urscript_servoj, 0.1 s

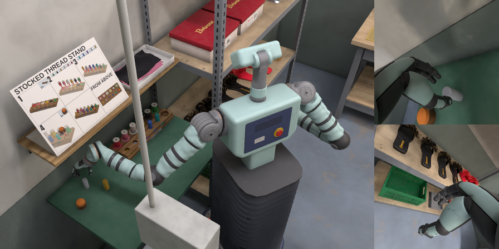R joints -38 30 -5 136 28 -62 34, 223 -299 10, 0 0 -100, 100 1 0, 55, tips 13 5 105, 18 73 105, 3 73 106. L joints -1 49 37 75 48 -82 56, 304 748 94, 0 -1 -100, -39 -92 1, 40, tips 13 -13 105, 18 -66 106, 3 -66 105. Torso joints 285. Base. Camera -938 770 1544, 64 -30 -71, -44 -90 -2
servoj([-0.6637, 0.5191, -0.0937, 2.3806, 0.4925, -1.0745, 0.5973]) # right
rq_move(80) # right
set_thumb([0.013, 0.005, 0.105]) # right
set_index([0.018, 0.073, 0.105]) # right
set_middle([0.003, 0.073, 0.106]) # right
servoj([-0.0234, 0.8628, 0.6458, 1.3100, 0.8297, -1.4388, 0.9843]) # left
rq_move(128) # left
set_thumb([0.013, -0.013, 0.105]) # left
set_index([0.018, -0.066, 0.106]) # left
set_middle([0.003, -0.066, 0.105]) # left
set_torso([0.285])
set_base([0.000, 0.000, 0.0000])

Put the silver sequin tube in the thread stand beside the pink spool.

rq_move(79) # right
set_index([0.018, 0.074, 0.105]) # right
set_middle([0.003, 0.074, 0.106]) # right
servoj([-0.0207, 0.8706, 0.6491, 1.2794, 0.8291, -1.4169, 0.9660]) # left
rq_move(127) # left
set_base([0.000, 0.000, -0.0004])
